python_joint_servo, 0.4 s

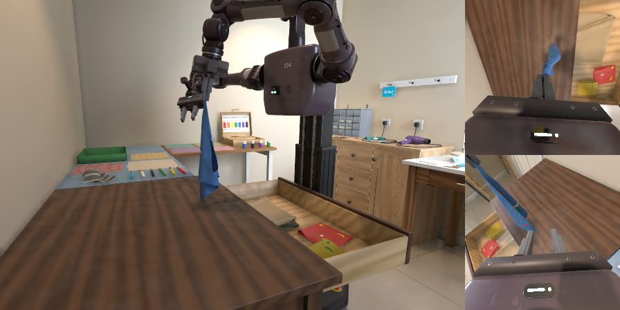R joints 124 85 -126 128 -38 6 -83, 483 -188 417, 48 58 -66, 66 -73 -16, 35. L joints 117 21 -97 88 -84 21 48, 524 35 492, 13 -12 -98, -92 34 -17, 2. Torso joints 746. Base. Camera 954 801 451, -57 -81 -17, -82 58 0
right.servo_j([2.160, 1.483, -2.197, 2.238, -0.655, 0.111, -1.443])
right.gripper.move(0.035)
left.servo_j([2.049, 0.364, -1.699, 1.535, -1.461, 0.364, 0.836])
left.gripper.move(0.002)
torso.move(0.746)
base.move(0.000, 0.000, 0.000)

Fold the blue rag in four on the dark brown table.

right.servo_j([2.063, 1.587, -2.286, 2.257, -0.464, 0.063, -1.672])
left.servo_j([2.200, 0.210, -1.876, 1.485, -1.451, 0.430, 0.712])
left.gripper.move(0.000)
torso.move(0.745)
